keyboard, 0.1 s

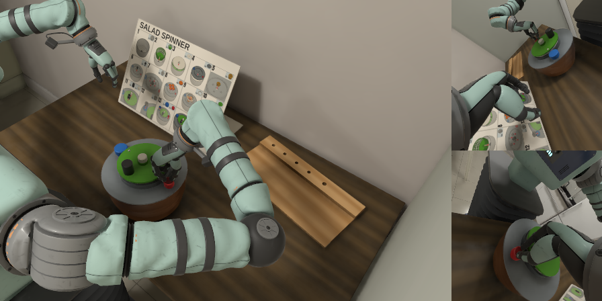R -121 720 568, 0 100 0, -99 0 -11, 0, tips 13 30 104, 13 48 105, 5 36 63. L -315 653 854, 0 100 0, -88 0 48, 24, tips 13 -14 104, 13 -64 105, 6 -36 62. Base. Camera 878, 2 74 68, 100 -3 0

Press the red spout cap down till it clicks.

R> f2
